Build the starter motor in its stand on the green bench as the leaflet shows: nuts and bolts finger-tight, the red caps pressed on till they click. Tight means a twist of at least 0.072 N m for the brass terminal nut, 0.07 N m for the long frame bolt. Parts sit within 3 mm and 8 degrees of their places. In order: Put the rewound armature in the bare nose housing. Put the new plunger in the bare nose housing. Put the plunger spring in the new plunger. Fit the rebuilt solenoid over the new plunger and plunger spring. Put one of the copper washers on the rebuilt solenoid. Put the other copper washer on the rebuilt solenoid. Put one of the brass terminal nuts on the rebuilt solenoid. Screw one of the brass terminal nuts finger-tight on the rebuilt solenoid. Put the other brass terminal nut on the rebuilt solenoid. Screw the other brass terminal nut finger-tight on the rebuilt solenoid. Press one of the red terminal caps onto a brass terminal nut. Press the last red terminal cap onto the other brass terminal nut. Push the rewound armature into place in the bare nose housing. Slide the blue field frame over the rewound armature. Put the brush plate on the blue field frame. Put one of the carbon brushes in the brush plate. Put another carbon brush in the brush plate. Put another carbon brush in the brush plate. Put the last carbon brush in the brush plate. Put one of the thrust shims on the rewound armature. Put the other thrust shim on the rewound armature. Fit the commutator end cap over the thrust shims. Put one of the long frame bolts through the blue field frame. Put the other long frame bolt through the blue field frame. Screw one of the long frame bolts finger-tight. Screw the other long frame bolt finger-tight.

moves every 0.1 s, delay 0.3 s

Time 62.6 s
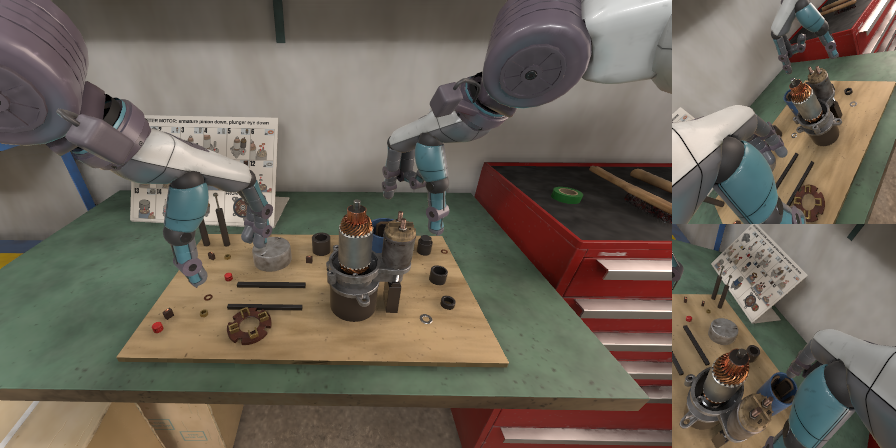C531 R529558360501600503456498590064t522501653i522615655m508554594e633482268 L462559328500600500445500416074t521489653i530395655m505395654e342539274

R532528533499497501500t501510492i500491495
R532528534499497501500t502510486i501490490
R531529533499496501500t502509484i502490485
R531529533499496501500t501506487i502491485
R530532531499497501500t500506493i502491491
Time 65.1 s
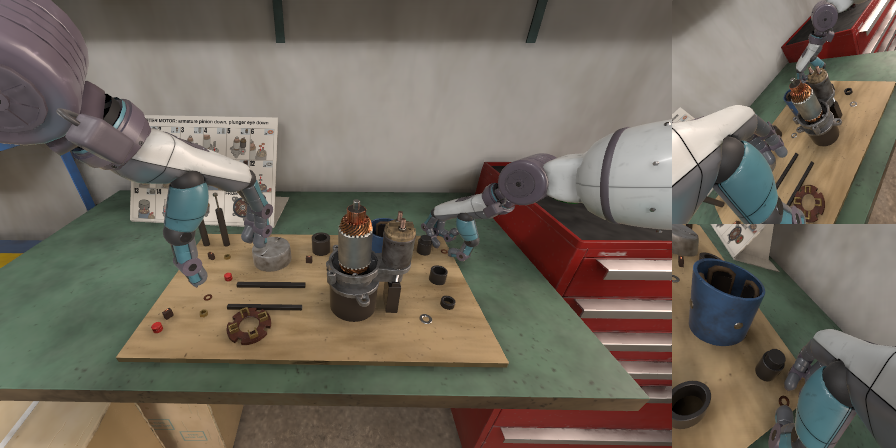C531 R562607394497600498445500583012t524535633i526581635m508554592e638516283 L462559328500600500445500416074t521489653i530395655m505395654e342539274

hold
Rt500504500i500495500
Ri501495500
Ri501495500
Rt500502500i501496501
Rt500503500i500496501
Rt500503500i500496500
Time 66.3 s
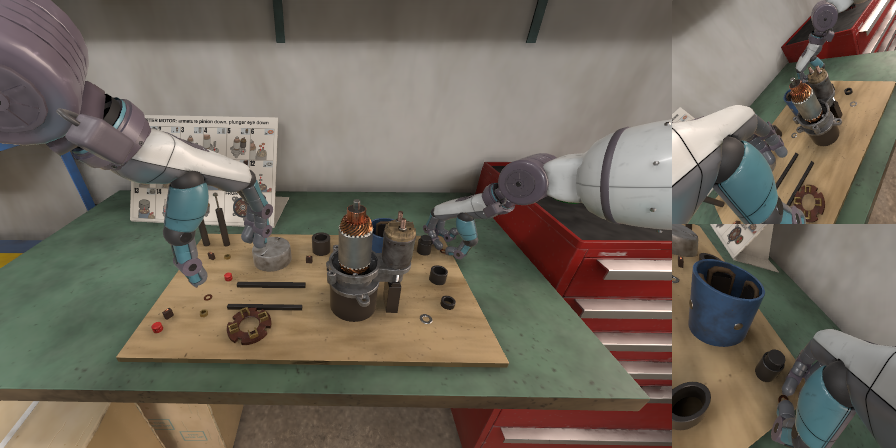C531 R561606394496600498445499583000t524542634i527572636m508554592e638516283 L462559328500600500445500416074t521489653i530395655m505395654e342539274

Rm500500496
Rm500500496
Rm500500496
R500501500m500500496
R500496500
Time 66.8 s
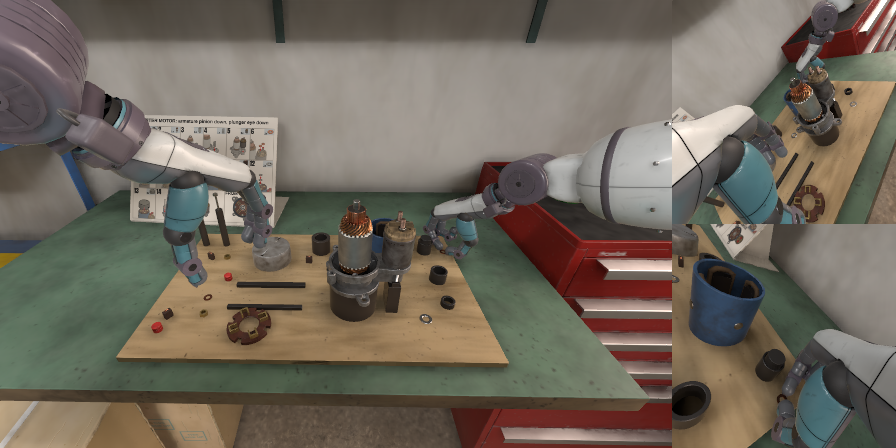C531 R561607394497600498445500583000t524543633i527571635m509554588e638516283 L462559328500600500445500416074t521489653i530395655m505395654e342539274

R499488500m500501497
R497475498500498500500t500503499i500497499e503496495
R494464495500497500500t500502499m500501500
R489458489500496500500m500500502
R484455484500494500500m500499503
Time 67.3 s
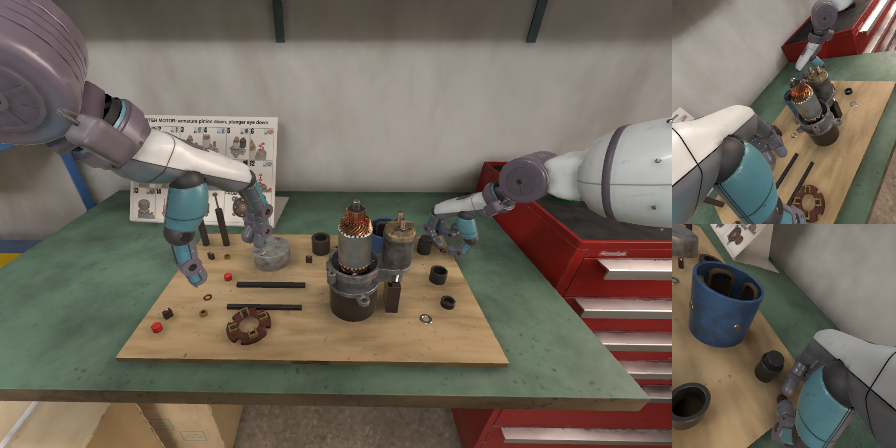C531 R561604394497600498445500583000t524543633i527571635m509555582e638515282 L462559327500600500445500416074t521489653i530395655m505395654e342539273

R479457479500493500500
R475460476499493500500
R472463473499492500500
R471465472499492500500t500503499
R470467471499492500500i501497498m500500499
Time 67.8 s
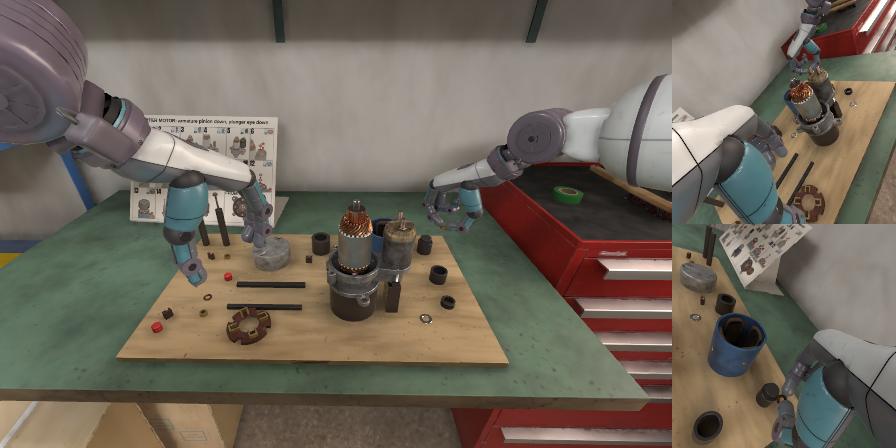C531 R554582386497600499437499578000t524542633i527571636m509554584e639507277 L462558328500600500445500416074t521489653i530395655m505395654e342539274

R469467470499492500500t501504498i501496498
R469469470499492500500m500501498
R469469470499492500500m500501498
R469469470499493500500m500501498
R470472471499494500500e495488499
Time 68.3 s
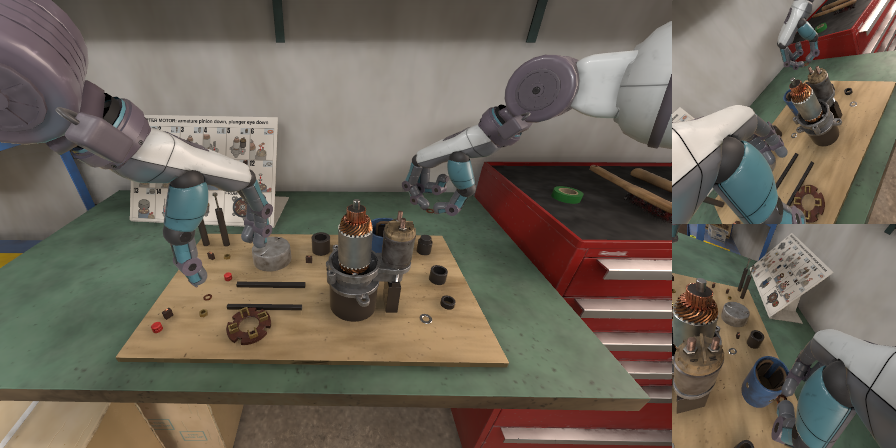C531 R539565371498600498427500568000t524542634i527571635m509554584e638499274 L462558328500600500445500416074t521489653i530395655m505395654e342539274

R474481475500495500500
R480493480
R489505489499498501500
R496511497
R500510500i500497499m500499501
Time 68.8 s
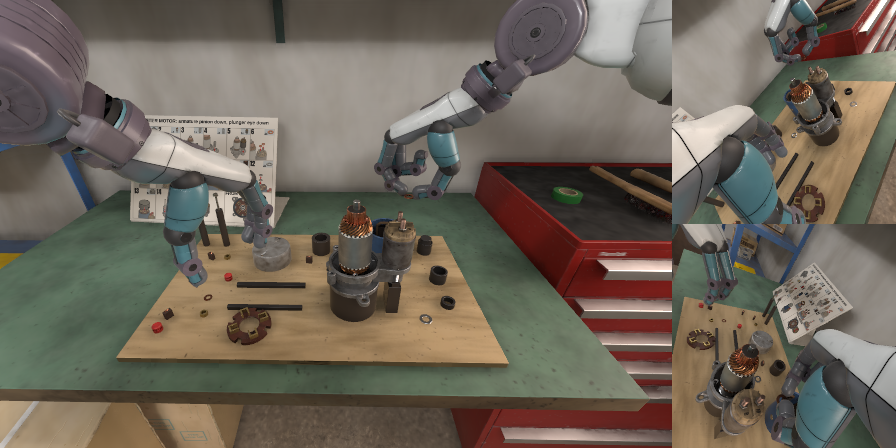C531 R524553357499600498420500560000t525542634i527571635m509556581e636493273 L462559328500600500445500416074t521489653i530395655m505395654e342539274

Rt500503499m500499502
hold
R500500500m500500502
Rm500500502
R500502500
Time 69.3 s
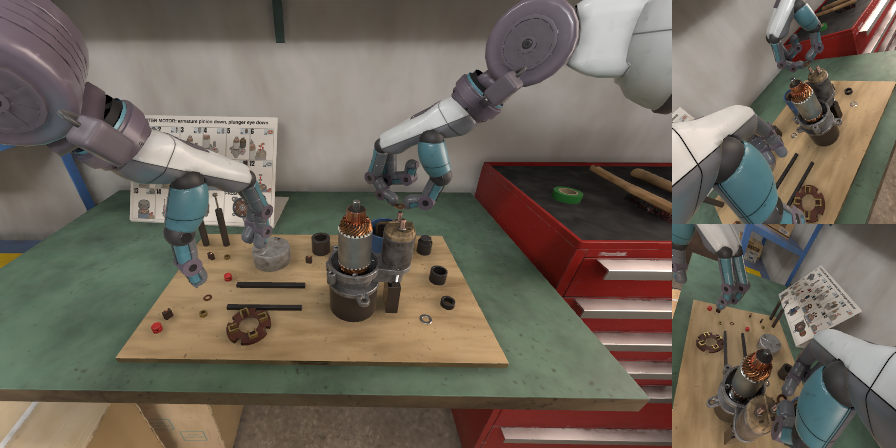C531 R522556355498600497419500559000t524543633i527571636m509555583e636494274 L462559328500600500445500416074t521489653i530395655m505395654e342539273

R501504500
R501505500
R501504500
R500503500
R500502500
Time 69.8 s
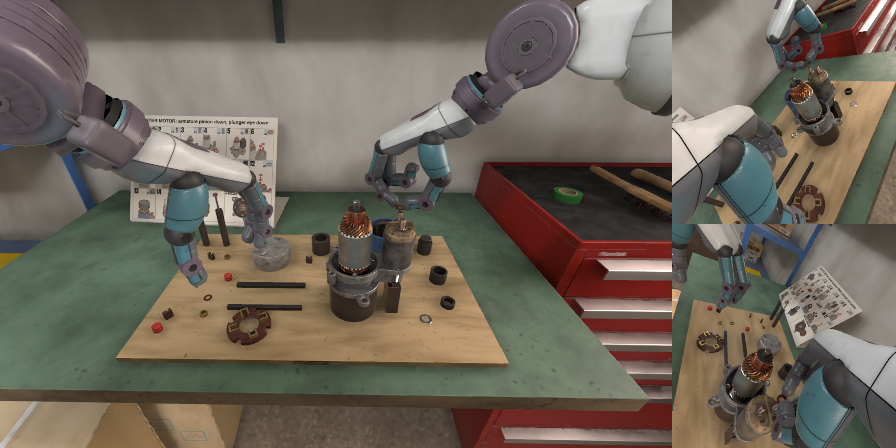C531 R523557355498600497419500559000t524543634i527571636m509555585e636495274 L462559328500600500445500416074t521489653i530395655m505395654e342539274

R500502500
R500502500
hold
hold
hold
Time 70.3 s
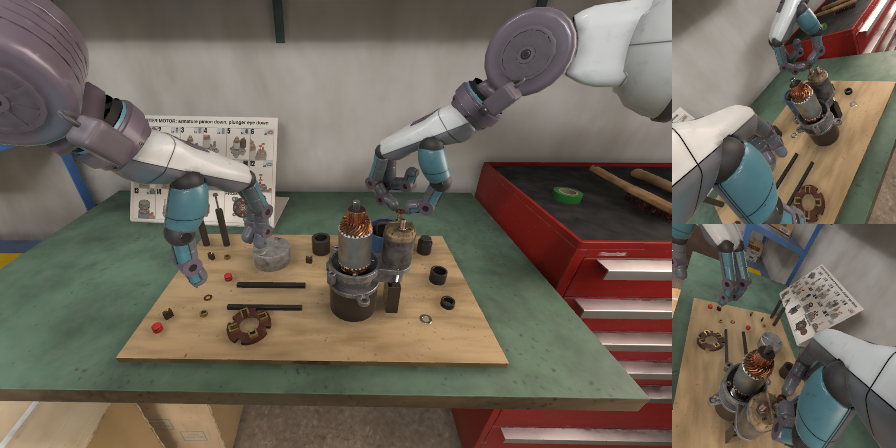C531 R523558355498600497419500559000t524543634i527571636m509555585e636495274 L462559328500600500445500416074t521489653i530395655m505395654e342539274

hold
R500501500
R500502500
R500504500
R500505500
R500506500
hold
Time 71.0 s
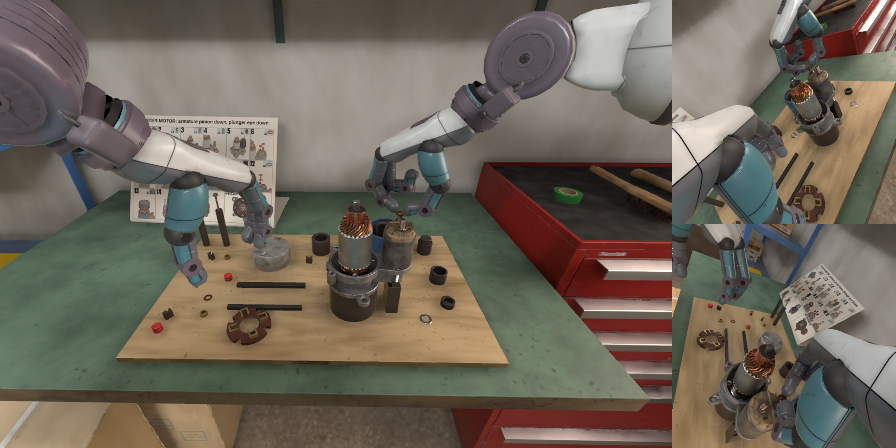C531 R523559355498600497419500559000t524542634i527571636m509555585e636495274 L462559328500600500445500416074t521489653i530395655m505395654e342539274

hold
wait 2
Lt500502501i499496501m501506499
Lt500510501i496488501m501526488
Lt500518500i494484500m502542466
Lt501520498i494481497m502540448
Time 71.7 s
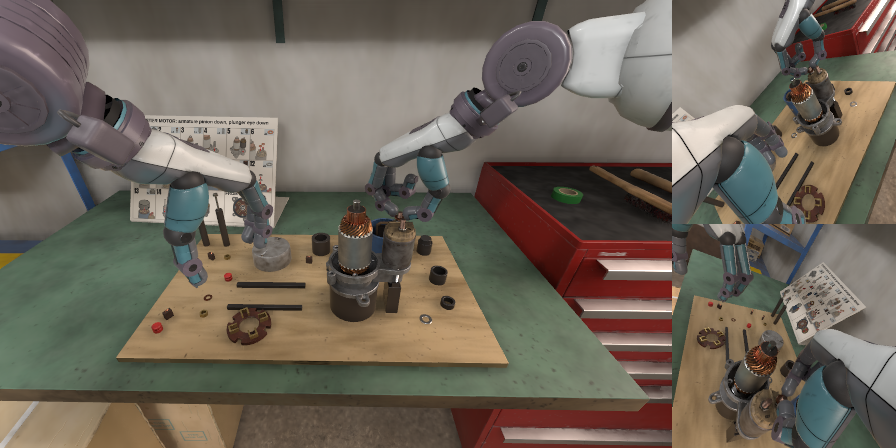C531 R523561355498600497419500559000t524542634i527571636m509555585e636496275 L462559328500600500445500416074t521490654i530394655m505396654e342539274

Lt501514497i496487497m504523459
Lm501506477
Lt500503499m500502490
Lm500501494
hold
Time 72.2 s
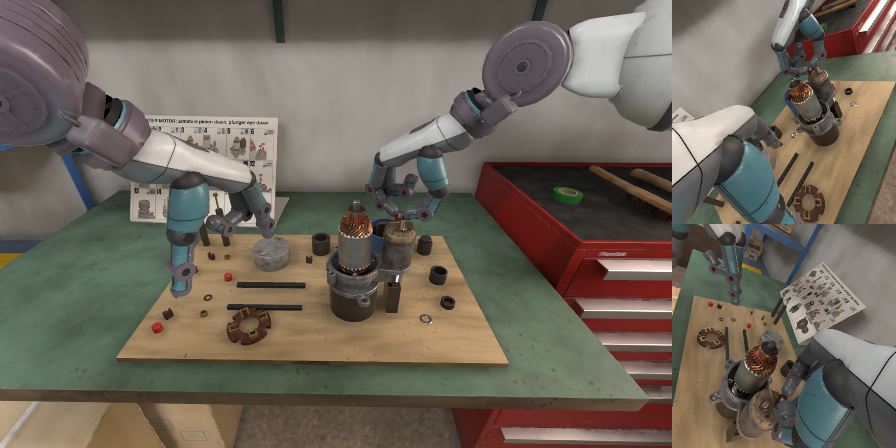C531 R523561355498600497419500559000t524542634i527571636m509555585e636496274 L462559328500600500445500416084t522512652i522371653m508445599e342539274

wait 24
Rt500502499 Lt500497501i499503501
Rt500501499i500499499 Lt500490502i499511502
Rt500499500i500501500 Lt500487502i499514502
Lt500487501i500513501
Rt500499500 Lt500489500i500511500
